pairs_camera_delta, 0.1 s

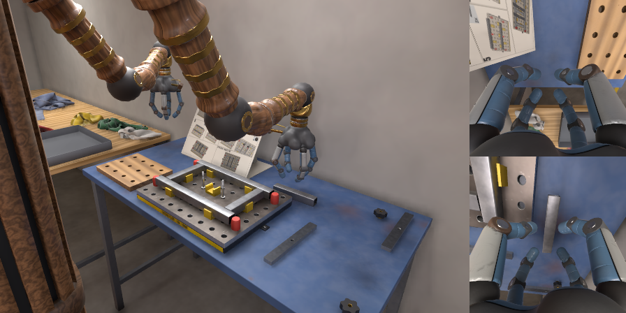R 213 59 1134, -2 92 39, 98 -6 21, 60, tips 0 -40 179, 40 0 179, 1 40 179, -40 0 179. L -312 -197 1454, -1 92 39, 5 39 -92, 42, tips 0 31 179, 31 0 179, 0 -30 179, -31 0 179. Base. Camera 1454, 1 -92 -39

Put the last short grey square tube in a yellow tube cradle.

R: position x=+12 y=+20 z=+6 rotation rx=+0.3 ry=+4.5 rz=+1.2 grip=-1 index index_x=+0 index_y=+0 index_z=+1 middle middle_x=+0 middle_y=+1 middle_z=+0 ring ring_x=+0 ring_y=+0 ring_z=+0 | L: position x=+0 y=+0 z=+0 rotation rx=+0.0 ry=+0.0 rz=+0.1 grip=+1 thumb thumb_x=+0 thumb_y=+0 thumb_z=+0 index index_x=+0 index_y=+0 index_z=+0 middle middle_x=+0 middle_y=+0 middle_z=+0 ring ring_x=+0 ring_y=+0 ring_z=+0 | base forward=+0 left=+0 turn_left=+0.0
